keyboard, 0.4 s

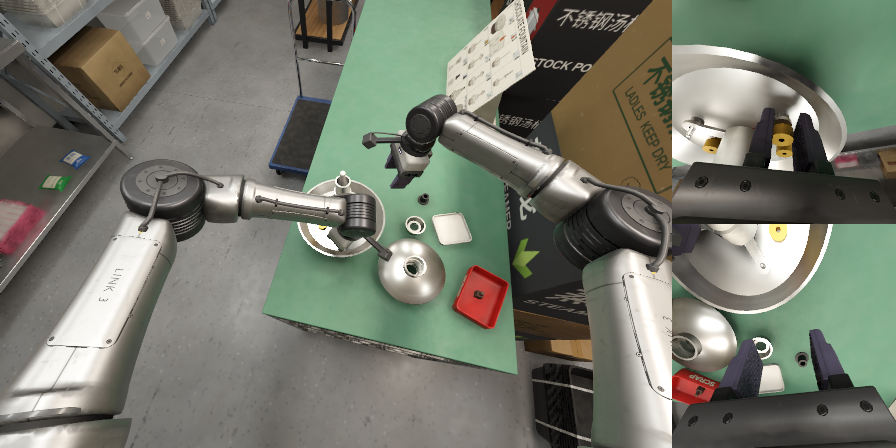R 152 526 391, -19 98 -2, -14 0 99, 52. L 23 624 258, -13 98 14, -74 0 -68, 22. Base. Camera 715, 0 90 43, 100 0 0

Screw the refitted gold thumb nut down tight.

L> a11 s2 e49 x22
